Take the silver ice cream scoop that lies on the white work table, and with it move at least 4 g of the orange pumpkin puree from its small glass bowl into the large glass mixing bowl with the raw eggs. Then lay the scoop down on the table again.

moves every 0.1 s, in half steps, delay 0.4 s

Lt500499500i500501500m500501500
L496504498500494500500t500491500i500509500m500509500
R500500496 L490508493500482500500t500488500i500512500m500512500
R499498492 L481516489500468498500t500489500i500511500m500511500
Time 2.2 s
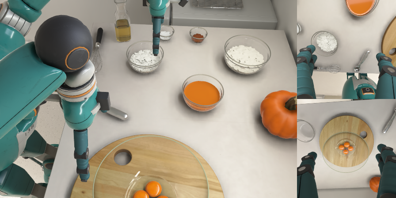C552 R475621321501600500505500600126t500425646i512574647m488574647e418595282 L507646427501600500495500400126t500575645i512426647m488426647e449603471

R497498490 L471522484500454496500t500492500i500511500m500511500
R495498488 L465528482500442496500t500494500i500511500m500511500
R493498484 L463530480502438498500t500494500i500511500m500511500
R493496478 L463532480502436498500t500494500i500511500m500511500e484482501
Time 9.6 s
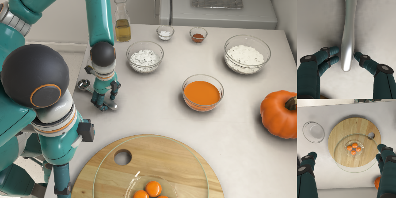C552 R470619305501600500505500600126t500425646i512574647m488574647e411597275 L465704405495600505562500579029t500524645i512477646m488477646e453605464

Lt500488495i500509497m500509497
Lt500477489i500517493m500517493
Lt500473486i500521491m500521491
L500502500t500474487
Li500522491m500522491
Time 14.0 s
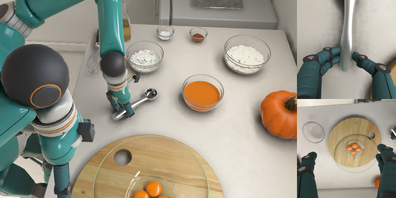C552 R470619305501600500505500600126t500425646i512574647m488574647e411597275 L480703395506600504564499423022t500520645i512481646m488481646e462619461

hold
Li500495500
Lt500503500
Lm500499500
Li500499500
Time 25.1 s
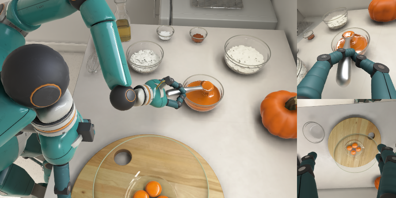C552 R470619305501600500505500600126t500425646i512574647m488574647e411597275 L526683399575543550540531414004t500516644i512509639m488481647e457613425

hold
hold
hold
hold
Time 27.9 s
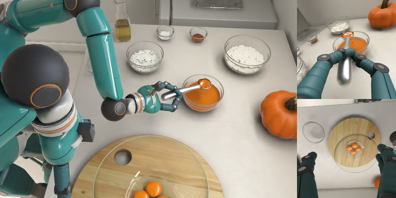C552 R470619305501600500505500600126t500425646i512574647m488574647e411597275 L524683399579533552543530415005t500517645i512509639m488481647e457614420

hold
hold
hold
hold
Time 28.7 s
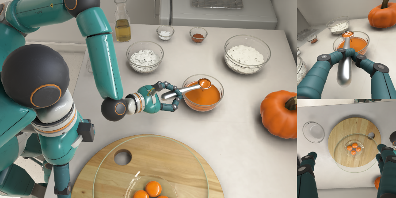C552 R470619305501600500505500600126t500425646i512574647m488574647e411597275 L524683399579533552543530415005t500517645i512509639m488481647e457614420

hold
hold
hold
hold
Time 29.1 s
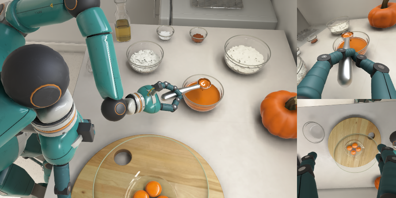C552 R470619305501600500505500600126t500425646i512574647m488574647e411597275 L524683399579533552543530415005t500517645i512510639m488481646e457614420

hold
hold
hold
hold
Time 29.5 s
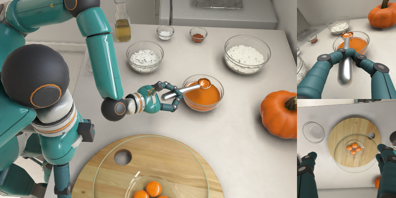C552 R470619305501600500505500600126t500425646i512574647m488574647e411597275 L524683399579533552543530415005t500517645i512510639m488481646e457614420

hold
hold
hold
hold
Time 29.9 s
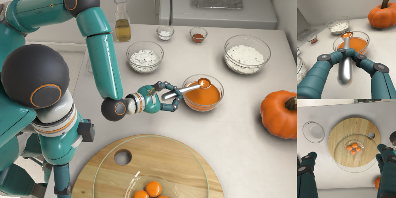C552 R470619305501600500505500600126t500425646i512574647m488574647e411597275 L524683399579533552543530415005t500517645i512510639m488481646e457614420

hold
hold
hold
hold
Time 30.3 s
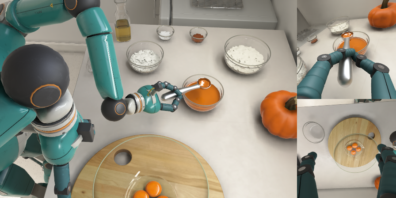C552 R470619305501600500505500600126t500425646i512574647m488574647e411597275 L524683399579533552543530415005t500517645i512510639m488481646e457614420

hold
hold
hold
hold
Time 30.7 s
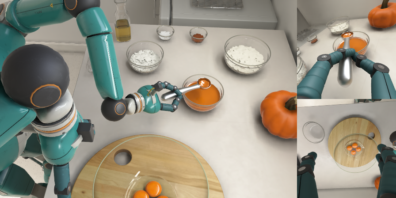C552 R470619305501600500505500600126t500425646i512574647m488574647e411597275 L524683399579533552543530415005t500517645i512510639m488481646e457614420

hold
hold
hold
hold
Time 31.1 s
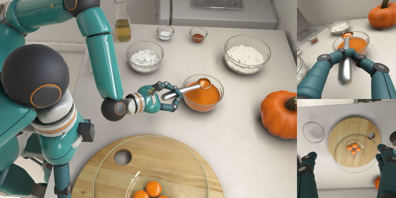C552 R470619305501600500505500600126t500425646i512574647m488574647e411597275 L524683399579533552543530415005t500517645i512510639m488481646e457614420

hold
hold
hold
hold
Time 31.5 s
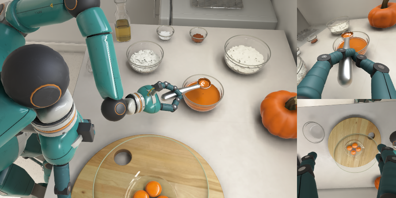C552 R470619305501600500505500600126t500425646i512574647m488574647e411597275 L524683399579533552543530415005t500517645i512510639m488481646e457614420

hold
hold
hold
hold
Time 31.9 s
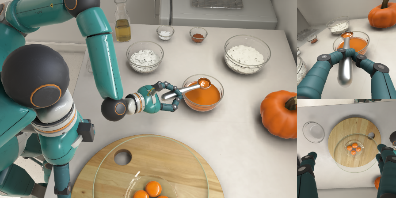C552 R470619305501600500505500600126t500425646i512574647m488574647e411597275 L524683399579533552543530415005t500517645i512510639m488481646e457614420

L490492495500502498500
L481482489500504496500
L469472482500508496500
L461468477500510496500
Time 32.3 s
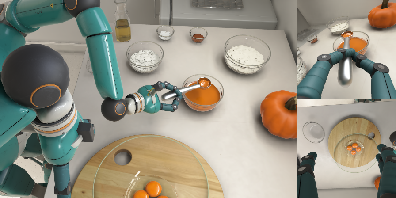C552 R470619305501600500505500600126t500425646i512574647m488574647e411597275 L523683399579533552543530415005t500517645i512510639m488481646e457614420

L454460473500512496500e487474509
L446454465500514496500
L441452458500516494500
L439452450498520494500
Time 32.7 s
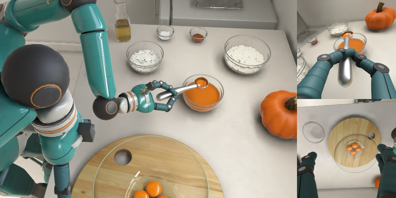C552 R470619305501600500505500600126t500425646i512574647m488574647e411597275 L517678395582531547539529413005t500517645i512510639m488481646e453609420

L439456446498522496500
L441460444498522496500
L444470436498524498500
L448476431498526498500e492494494
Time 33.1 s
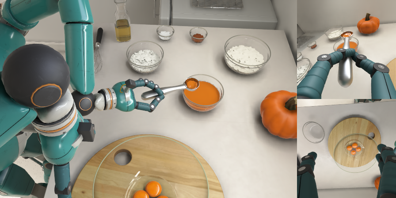C552 R470619305501600500505500600126t500425646i512574647m488574647e411597275 L503666384590528534526527407005t500517645i512510639m488481646e448602420

L453482427498528500500e498502494
L459488427498530500500e495502488
L463488423498530500500e507512490
L467488422498528502500e509514491
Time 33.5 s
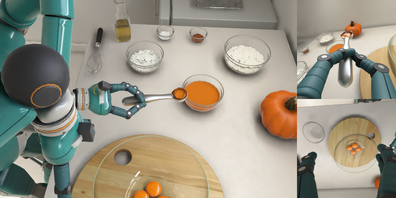C552 R470619305501600500505500600126t500425646i512574647m488574647e411597275 L492660371595527518511526404005t500517645i512510639m488481646e443597418

L475492424498528502500e507514488
L479492424498528502500e515522491
L484494435498524502500e514520493
L491496447498520502500
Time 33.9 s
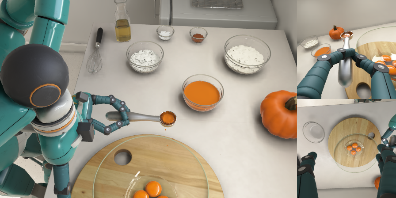C552 R470619305501600500505500600126t500425646i512574647m488574647e411597275 L483658352596528494487524404005t500517645i512510639m488482646e444599415

L494498462500514500500
L496500476500510500500
hold
L500498498
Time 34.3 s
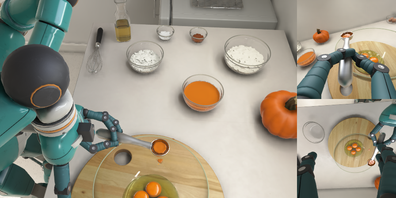C552 R470619305501600500505500600126t500425646i512574647m488574647e411597275 L480657339593529479472523407005t500517645i512510639m488482646e446603413

Lt500480492m500532483
hold
hold
Lt500478491
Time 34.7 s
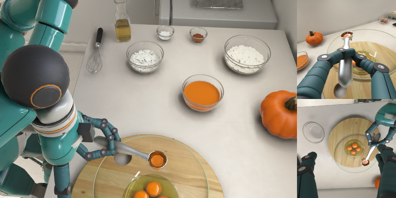C552 R470619305501600500505500600126t500425646i512574647m488574647e411597275 L480657336592530475468523408005t500517645i512510639m488482646e446603413

hold
L502496502495500508500
L502490500489500515500
L504482502482500529500
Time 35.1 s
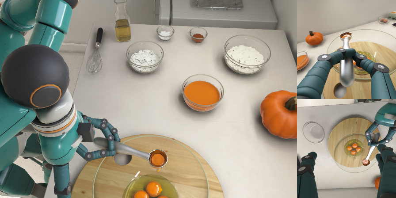C552 R470619305501600500505500600126t500425646i512574647m488574647e411597275 L480657336592530475468523408005t500518646i512510639m488483645e446603413

L508476505473500540500
L514474507469500548500
L518474507467500552500
L521474509467500554500
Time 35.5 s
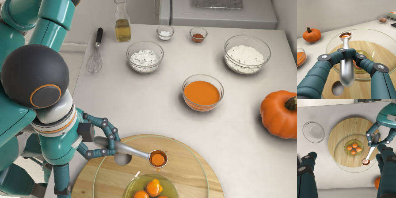C552 R470619305501600500505500600126t500425646i512574647m488574647e411597275 L480655336588539473466511407005t500518646i512510639m488483645e448603418

L525478512467502554500
L529482516465500554500
L531484518465500554500e526542566
L533490518467500554500
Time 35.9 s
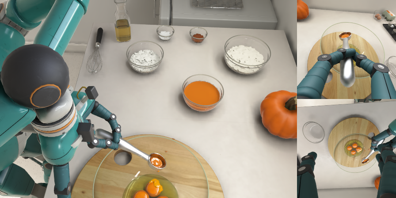C552 R470619305501600500505500600126t500425646i512574647m488574647e411597275 L484649337565564458470471409005t500518646i512510639m488483645e456607434

L533494518467500554500
L535498518467500552500
L537506520465500554500
L535512518465500554500
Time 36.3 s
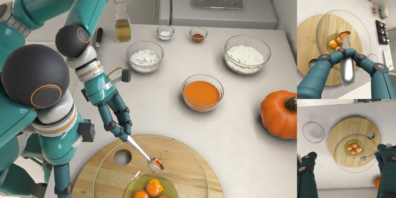C552 R470619305501600500505500600126t500425646i512574647m488574647e411598275 L489647340540572443486443419005t500518646i512510639m488483645e462617448

L535516518467500554500
L533520518467500552500
L531524518465500554500
L529528516467500552500
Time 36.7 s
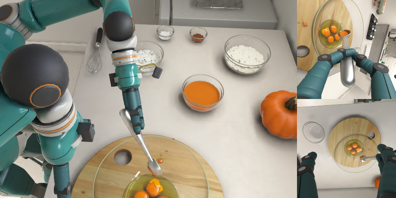C552 R470619305501600500505500600126t500425646i512574647m488574647e411598275 L496647344511564424515424437005t500518646i512510639m488483645e467633456

L525530514469500548500t500477490m500530485
L517524509476500537500
L510516505485500523500
L504506500491500511500
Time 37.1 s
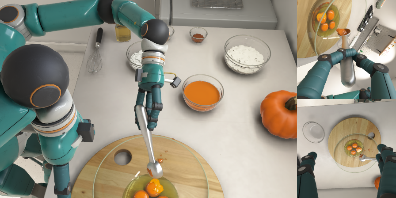C552 R470619305501600500505500600126t500425646i512574647m488574647e411598275 L503652348489543410547423457005t500518646i512510639m488482645e470651459

L502500500
L500492500500500502500
L498486500
L500478500
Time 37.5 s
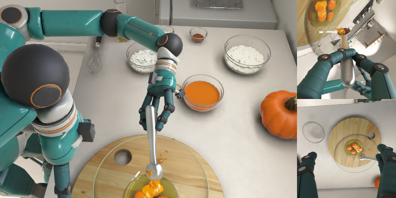C552 R470619305501600500505500600126t500425646i512574647m488574647e411598275 L505655349482528406562428467005t500518646i512510639m488482645e469661458

L500470500
L500466500
L500466500
L500502500
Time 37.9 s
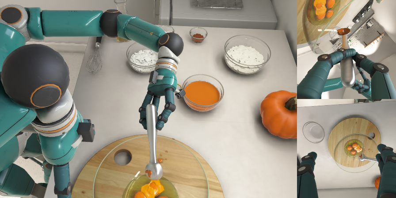C552 R470619305501600500505500600126t500425646i512574647m488574647e411598275 L506651349481528406562429467005t500518646i512510639m488482645e470660458

L500552500
L500532500
L500464500
L498470500
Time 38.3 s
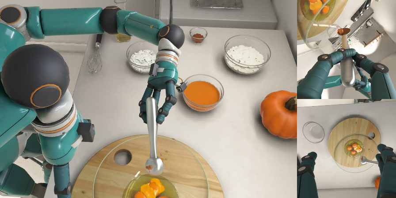C552 R470619305501600500505500600126t500425646i512574647m488574647e411597275 L505649349481528406562429467005t500518646i512510639m488482645e470657457

L498538500
L502558502
L502526502
hold
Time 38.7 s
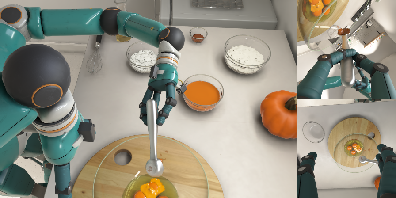C552 R470619305501600500505500600126t500425646i512574647m488574647e411597275 L505648349481528406562429467005t500518646i512510639m488482645e470657457

hold
R500500500
hold
hold
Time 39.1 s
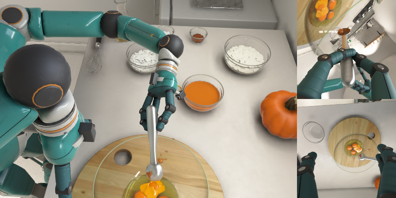C552 R470619305501600500505500600126t500425646i512574647m488574647e411598275 L505655349481528406562429467005t500518646i512510639m488482645e469662458

hold
hold
hold
hold
